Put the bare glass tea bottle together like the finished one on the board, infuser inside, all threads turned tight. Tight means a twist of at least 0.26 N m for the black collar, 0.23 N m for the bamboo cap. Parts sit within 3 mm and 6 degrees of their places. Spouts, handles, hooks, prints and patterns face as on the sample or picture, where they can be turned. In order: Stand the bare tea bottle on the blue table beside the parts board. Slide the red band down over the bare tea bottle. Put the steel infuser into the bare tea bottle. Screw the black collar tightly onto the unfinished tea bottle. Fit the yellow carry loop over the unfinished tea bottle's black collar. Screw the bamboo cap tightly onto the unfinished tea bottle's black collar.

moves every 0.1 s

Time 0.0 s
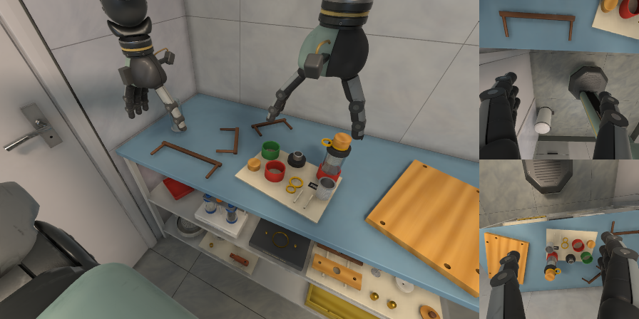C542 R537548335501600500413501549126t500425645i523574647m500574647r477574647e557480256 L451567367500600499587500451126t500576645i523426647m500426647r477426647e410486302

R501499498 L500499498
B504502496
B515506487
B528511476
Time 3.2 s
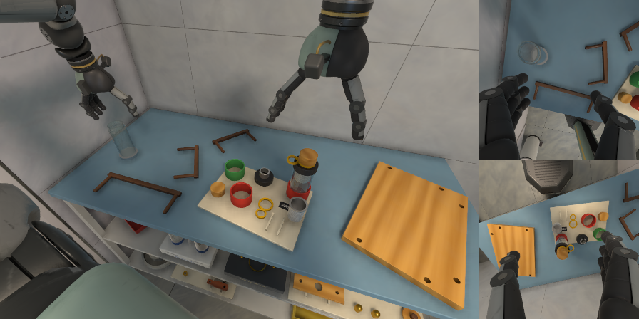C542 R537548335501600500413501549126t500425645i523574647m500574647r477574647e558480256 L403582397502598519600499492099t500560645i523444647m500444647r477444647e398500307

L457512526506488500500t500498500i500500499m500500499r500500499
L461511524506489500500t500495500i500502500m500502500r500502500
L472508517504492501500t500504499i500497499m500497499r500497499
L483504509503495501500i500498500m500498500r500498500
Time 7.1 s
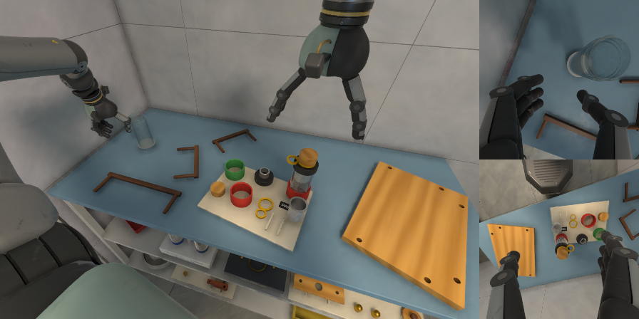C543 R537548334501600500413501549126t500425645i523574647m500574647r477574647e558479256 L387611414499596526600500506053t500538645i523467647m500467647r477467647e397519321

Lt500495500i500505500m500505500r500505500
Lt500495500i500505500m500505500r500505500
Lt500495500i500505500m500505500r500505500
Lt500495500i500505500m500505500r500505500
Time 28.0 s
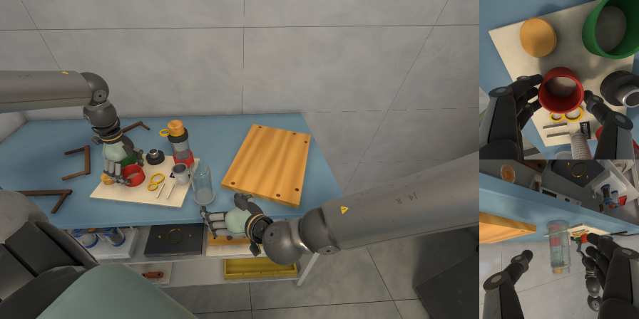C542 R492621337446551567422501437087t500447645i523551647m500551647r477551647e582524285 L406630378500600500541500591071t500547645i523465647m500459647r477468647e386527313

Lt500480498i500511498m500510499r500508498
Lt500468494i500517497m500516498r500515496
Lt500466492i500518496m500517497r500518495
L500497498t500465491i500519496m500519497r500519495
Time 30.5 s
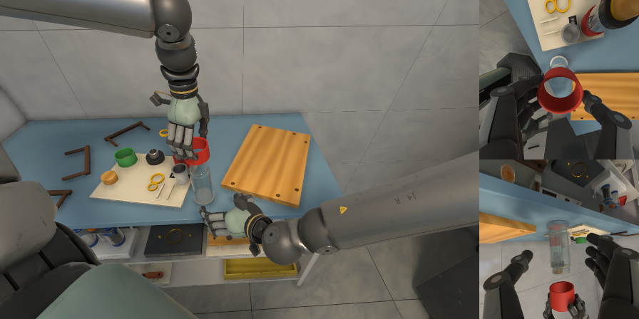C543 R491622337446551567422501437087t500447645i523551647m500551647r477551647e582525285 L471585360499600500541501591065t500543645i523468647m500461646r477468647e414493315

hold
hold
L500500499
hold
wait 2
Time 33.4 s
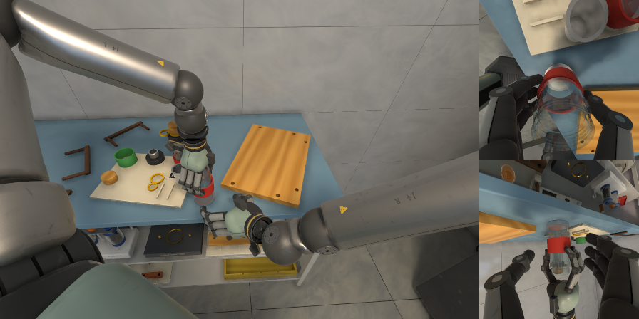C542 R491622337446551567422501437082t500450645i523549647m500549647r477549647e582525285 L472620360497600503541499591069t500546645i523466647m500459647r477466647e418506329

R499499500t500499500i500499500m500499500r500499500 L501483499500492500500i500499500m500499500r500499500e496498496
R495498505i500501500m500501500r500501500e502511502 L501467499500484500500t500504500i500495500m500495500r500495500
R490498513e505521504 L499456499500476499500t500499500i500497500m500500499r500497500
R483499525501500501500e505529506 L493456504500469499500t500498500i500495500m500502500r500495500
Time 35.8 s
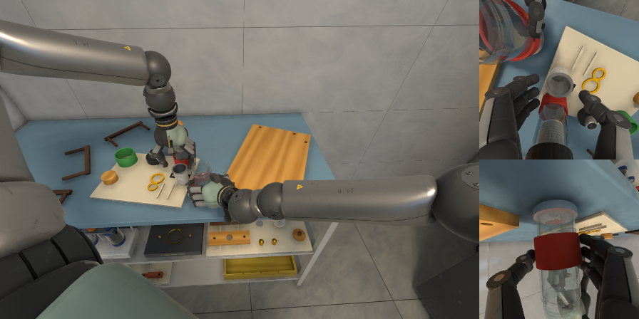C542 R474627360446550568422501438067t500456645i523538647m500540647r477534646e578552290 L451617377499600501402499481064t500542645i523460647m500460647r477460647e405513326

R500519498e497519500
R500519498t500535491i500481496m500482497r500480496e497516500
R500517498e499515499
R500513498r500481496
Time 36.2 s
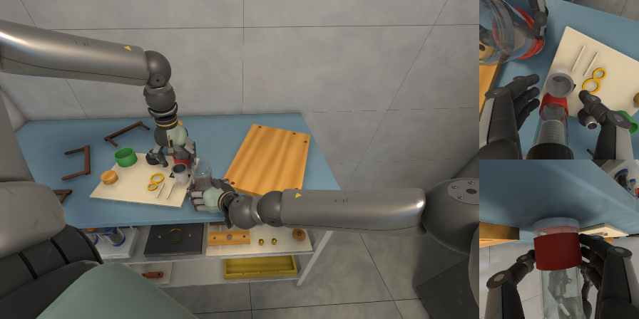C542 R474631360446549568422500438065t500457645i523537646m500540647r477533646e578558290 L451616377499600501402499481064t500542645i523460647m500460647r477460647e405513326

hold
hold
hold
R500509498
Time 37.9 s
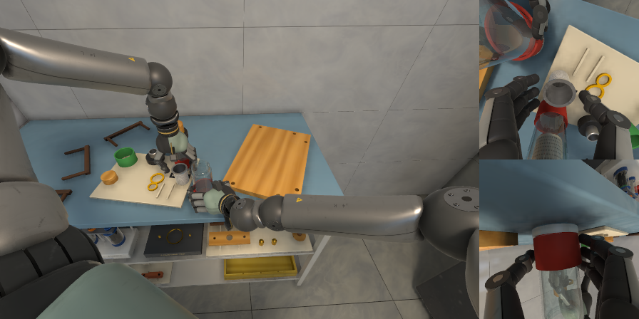C543 R474633360445548568422498438069t500454645i523538646m500541646r477534646e579561289 L451624377500600499402500478064t500542645i523461647m500460647r477461647e406516327

Rt500499500i500501500m500501500r500501500
Rt500496500i500505500m500505500r500506500 Lt500495500i500505500m500505500r500505500
Rt500493500i500511500m500507500r500513500 Lt500495500i500505500m500505500r500505500
Ri500509500m500506500r500517500 Lt500495500i500505500m500505500r500505500
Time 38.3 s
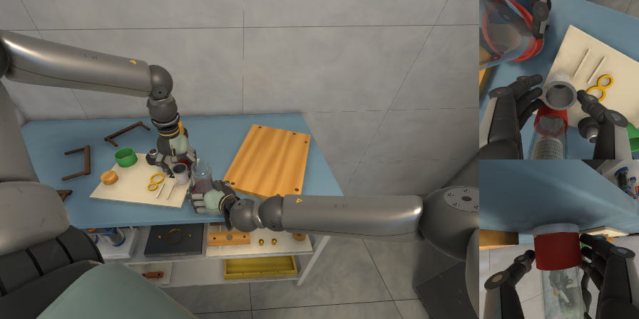C543 R474633360445548569422499438076t500451645i523543646m500545647r477537646e579561289 L451624376500600499403500478053t500537645i523466647m500466647r477466647e406517328

R500499499t500498500i500505500m500503500r500517500 Lt500495500i500505500m500505500r500505500
Rt500501500r500506500 Lt500495500i500505500m500505500r500505500
Rt500503500r500499500 Lt500495500i500505500m500505500r500505500
Lt500500501i500505500m500501500r500505500
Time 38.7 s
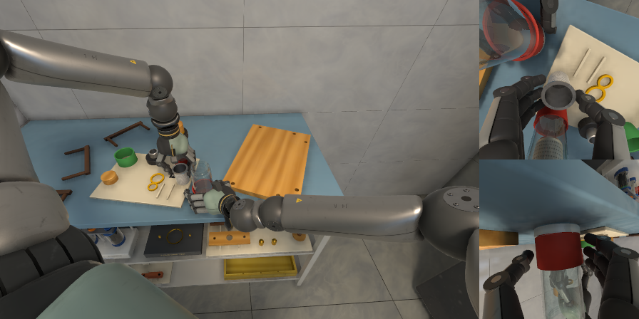C543 R474633360445548568422499438080t500449645i523548646m500547646r477551646e579561289 L451624376500600499403500478045t500532645i523472647m500470647r477472647e406517328

Lt500501500i500505500r500505500
Li500505500r500505500
Li500505500r500505500
Li500505500r500505500
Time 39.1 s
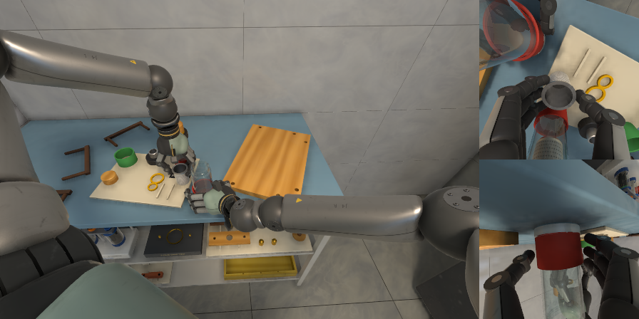C543 R474633360445548568422499438079t500451645i523548646m500547646r477548646e579561289 L451624376500600499403500478046t500533645i523477647m500470647r477477647e406517328

Li500505500r500505500
Li500505500r500505500
Li500506500r500506500
Li500501500r500506500
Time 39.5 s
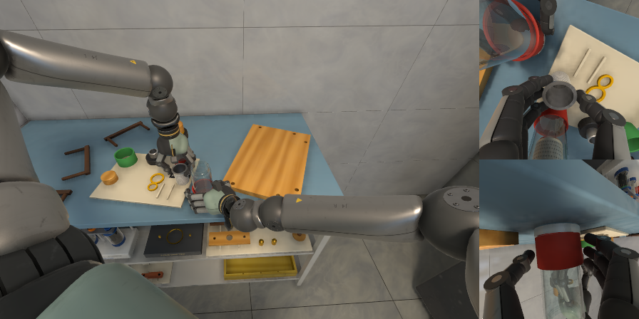C543 R474633360445548569422499438079t500451645i523548646m500547646r477548646e579561289 L451624376500600499403500478046t500534645i523482647m500470647r477482647e406517328

Lr500506500
Lt500499500r500507499
Lr500508499
Lt500499500r500508499
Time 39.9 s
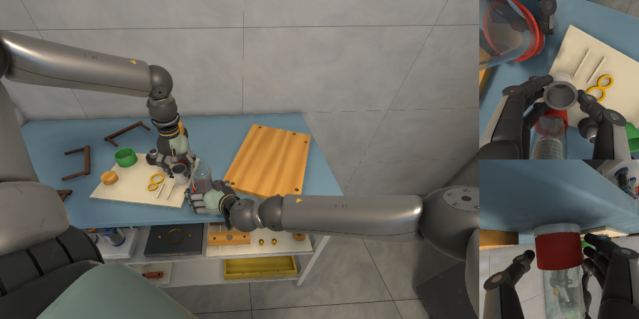C543 R474633360445548569422499438079t500451645i523548646m500547646r477548646e579561289 L451625376500600499403500478047t500535645i523482647m500470647r477485648e406517328

Lt500497499i500502499m500502499r500503498
Lt500492499i500504499m500504500r500504498
Lt500488497i500506498m500505499r500505497
Lt500488498
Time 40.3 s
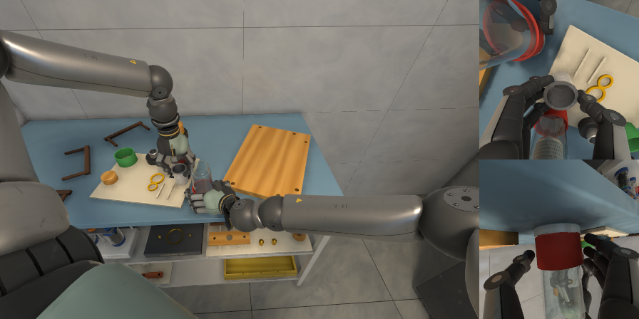C543 R474633360445548569422499438079t500451645i523548646m500547646r477548646e579561289 L451625376500600499403500478043t500534645i523483647m500473646r477486647e406517328

R500498499 L500498498t500491499r500507498
R500492499502500501500 L500490498t500494499i500504499r500506498
R501485500504500502500 L500480498
R502482501505500502500e503493500 L500464498
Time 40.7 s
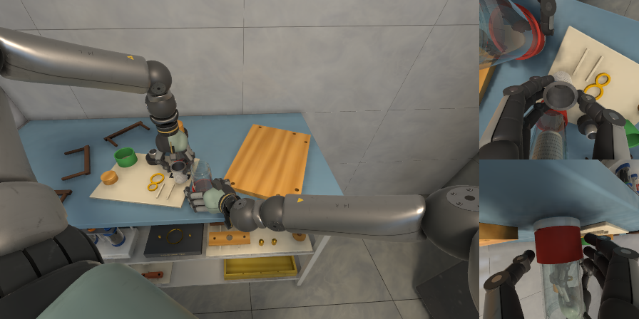C543 R474630360444545570422500438079t500451645i523548646m500547646r477548646e580560289 L451621376500600499403500478042t500533645i523483646m500473646r477486647e405515326

R501484500505500502500t500501500i500498500m500498500r500497500 L502450498
R500490499t500504500i500494500m500495500r500494500 L507443494
R501495500 L514443489500500500500t500492499i500505499e511467485
Rt500504500i500494500m500495500r500494500 L524450482500500499500t500490498m500503499r500507498e513468485
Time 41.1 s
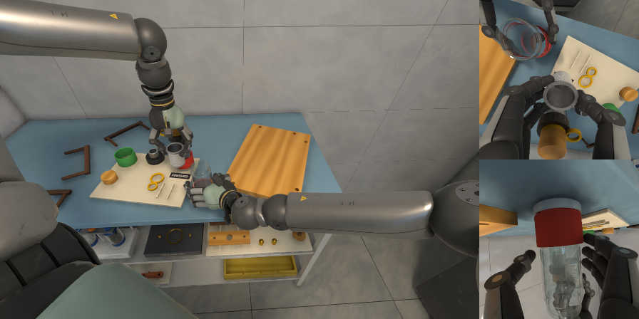C543 R474625361444541572422501438074t500453645i523545646m500544646r477544646e581558289 L454598374500600500403500478042t500533645i523484646m500473646r477486647e406504320

R501498499t500503500i500501500m500495500r500495500 L534457476500500498500e511476488
Rm500495500r500495500 L538468472500500497500e509485493
Rt500504500m500495500r500495500 L538476473500500497500i500506498
Rt500505500i500501500m500495500r500495500 L527492481
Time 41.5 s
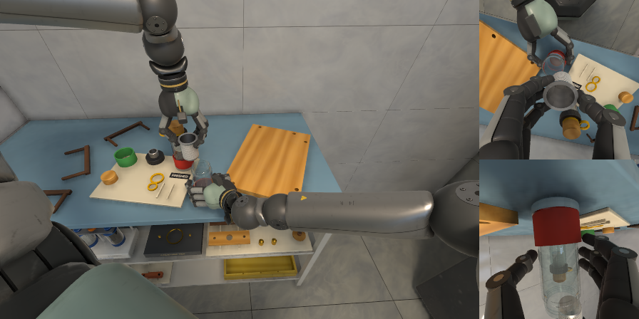C542 R474625361444541572422501438066t500455645i523545646m500539646r477539646e581558289 L469583364504600501403504478042t500533645i523484647m500473646r477486647e409496315

Rt500505500m500495500r500495500 L513506490500500499500
Rt500505500m500495500r500495500 L505508496t500492499i500505499r500506498
Rt500505500m500499500r500495500 Lt500494499i500504499m500502500r500505498
Rt500500501
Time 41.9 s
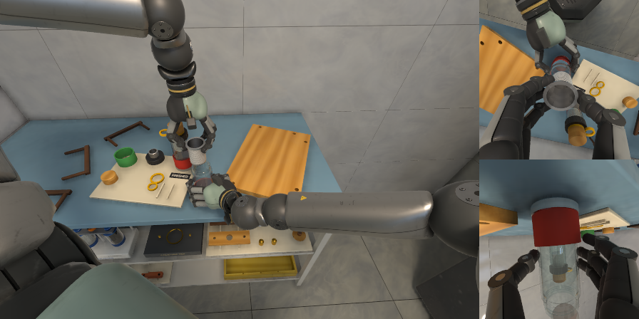C543 R474625361444541572422501438059t500459645i523545646m500536647r477534646e581558289 L473585362505600501403505478042t500533645i523484647m500473646r477486647e410497316

Rt500503500i500498500m500498500r500500501
Rt500507499i500496500m500496499r500498500
Rt500511498i500494500m500494499r500496499
Rr500495499
Rt500511499i500495500m500492499r500494499
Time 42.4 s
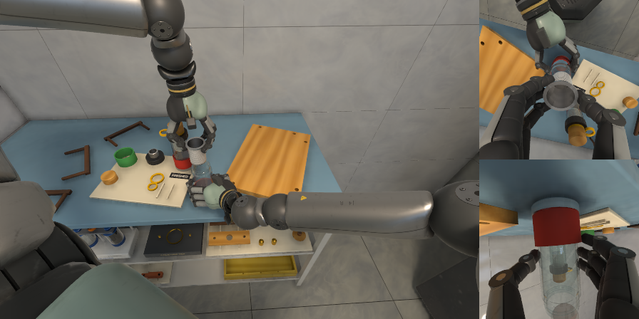C543 R474625361444541572422501438057t500461645i523542646m500536646r477534646e581558289 L473585362505600501403505478042t500533645i523484647m500473646r477486647e410497316

Rt500510499 L500500498
L502504499499500500500
Rr500494499 L503509500499500501500
L503511500
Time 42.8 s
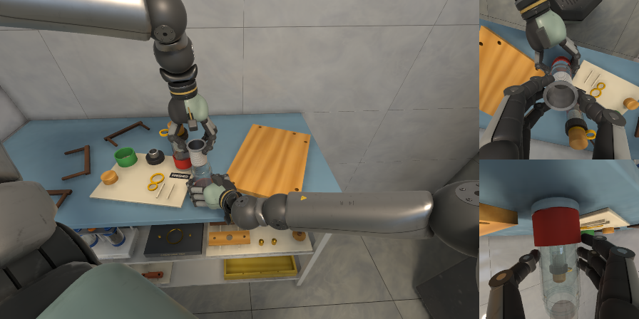C542 R474625361444541572422501438057t500461645i523541646m500535646r477534646e581558289 L473587362505600499403504478042t500533645i523484647m500473646r477486647e411497318

L502511499
L500511499500500500500
L500513499
L500517498
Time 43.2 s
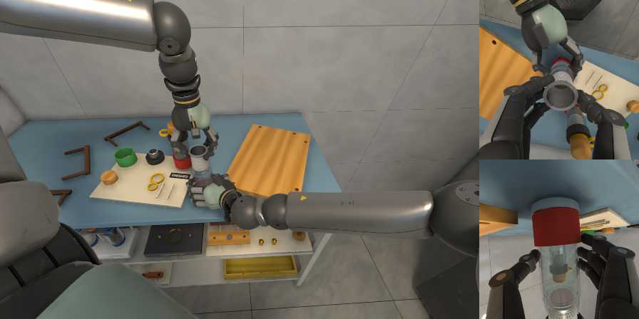C543 R474625361444541572422501438057t500461645i523541646m500535646r477534646e581558289 L473592362504600499403504478042t500533645i523484647m500473646r477486647e412499320

L500520498
L500518498
L501514499
L501507499
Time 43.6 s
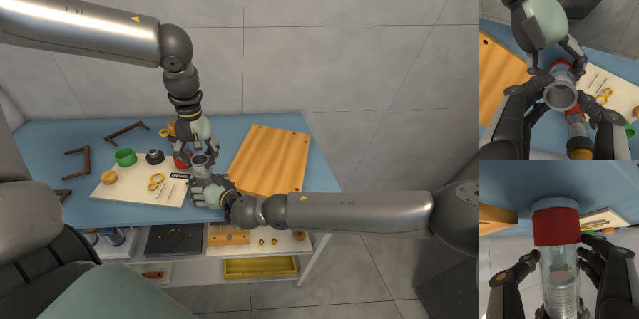C543 R474625361444541572422501438057t500461645i523541646m500535646r477534646e581558289 L473601362504600499403504478042t500533645i523484647m500473646r477486647e412502322

hold
Lt500492499i500505498r500504500
Lt500491498m500503499
Rt500513498i500495500m500491499r500492499 Lt500493499
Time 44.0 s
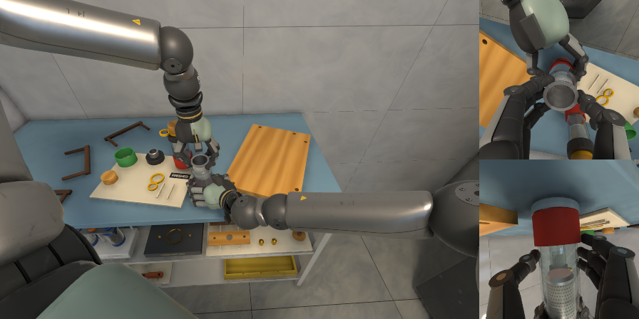C542 R474625361444541572422501438057t500461645i523541646m500535646r477534646e580558289 L474601362504600499403504478042t500533645i523484646m500474646r477487647e412502323

Rt500524495i500489499m500485498r500487498 L500501498t500498500i500501500m500501500r500501500
Rt500533490i500484498m500481496r500482496 L500502498t500501500i500499500m500499500r500500499
Rm500481496 L500503498r500499500
Rt500534489i500485498m500479495r500481495 L500503499t500501500i500498500m500498500r500498500
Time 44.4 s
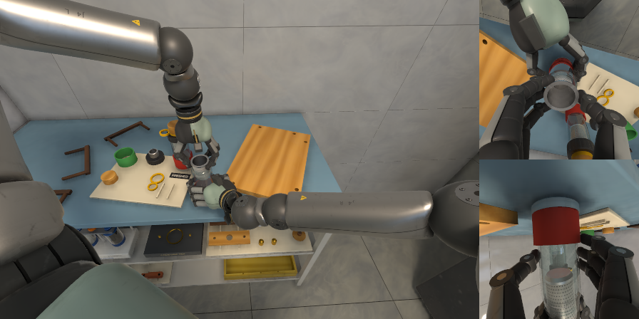C542 R474625361444541572422501438055t500462645i523539646m500535646r477533646e580558289 L474602362504600500403504478044t500535645i523484646m500473646r477487646e412502323

L499504499m500498500
Rt500533490 L499506499t500502500i500495501m500496500r500495501
Lt500506499i500488501m500493500r500488501
L500505499t500503500m500497500r500488502
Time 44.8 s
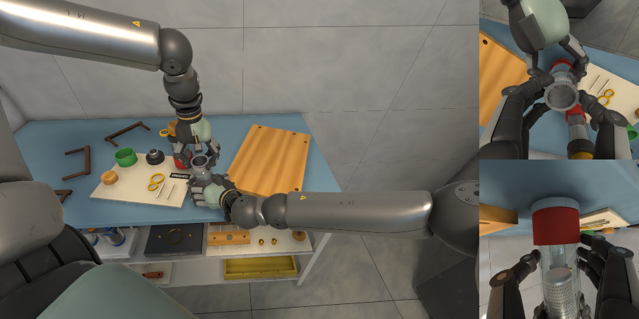C542 R474625362444541571422501438055t500463645i523539646m500535646r477533646e580558290 L474602362505600500403505478050t500538645i523483645m500470646r477486644e411503323

L502497498t500505500i500481502m500496500r500481502
L503487500500499501500t500506500i500473501m500494500r500472502
L499470505500493501500t500509500i500481500m500490500
L492460512500485500500t500511500i500488500m500488500r500485500
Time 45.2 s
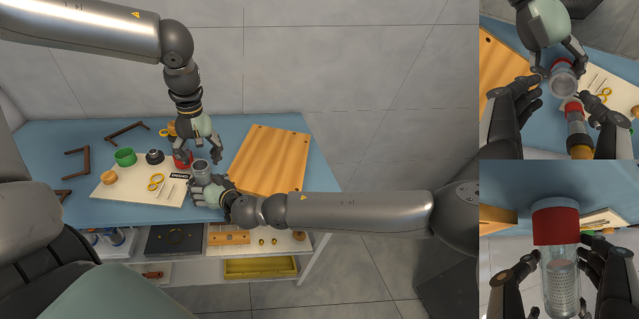C543 R474625361444541571422501438055t500463645i523539646m500535646r477533646e580557289 L474596363504600499404504473063t500544645i523460646m500463646r477462646e412500321

L478468522500472501500t500512500i500493500m500488500r500491500
L465481531499460501500t500508500m500492500
L458489537499455501500t500504500i500497500m500497500e501498500
L454493539499455502500t500501500e505498502
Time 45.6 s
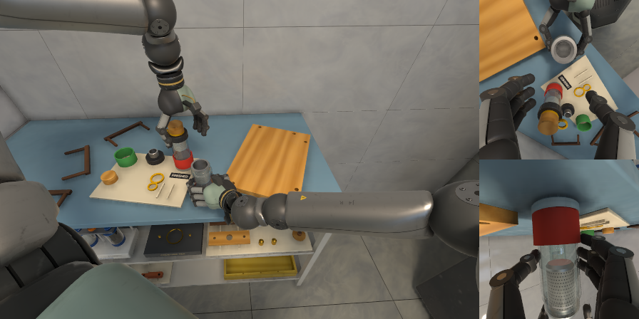C543 R474625361444541571422501438055t500463645i523539646m500535646r477533646e581558289 L460587376503600500431502428083t500554645i523453646m500453646r477454646e411499319

L454493538500456502500t500498500e509500506
L455494537500456502500e513500509
L455496538500455501500t500497500e516505515
L457502536499456501500t500497500
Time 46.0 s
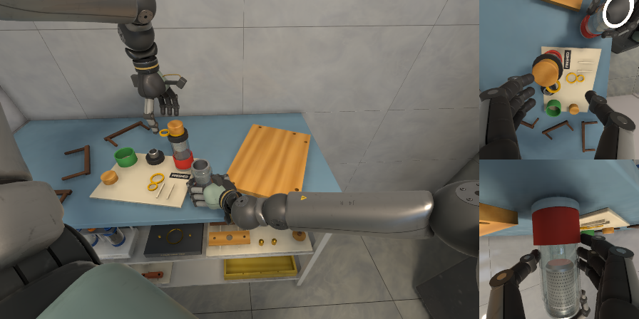C543 R474625361444541571422501438055t500463645i523539646m500535646r477533646e581558289 L442585392501600500483500401082t500553645i523453646m500453646r477453646e415499322

L460518529499467501500t500497500
L465534521500480501500
L472547513501491501500
L480553506
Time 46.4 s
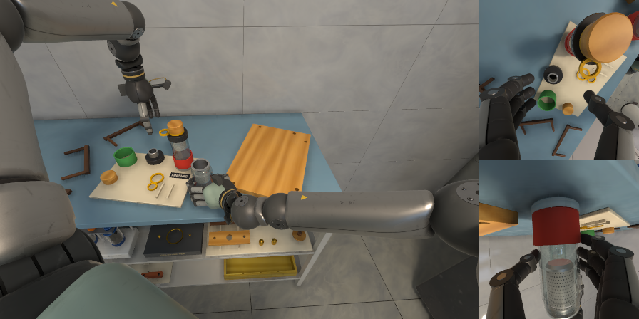C543 R474625361444541572422501438055t500463645i523539646m500535646r477533646e581557289 L424598404500600499527499404080t500550645i523453646m500453646r477453646e416509330

L484555502501500500500
L486552501
L490537501
L494524500
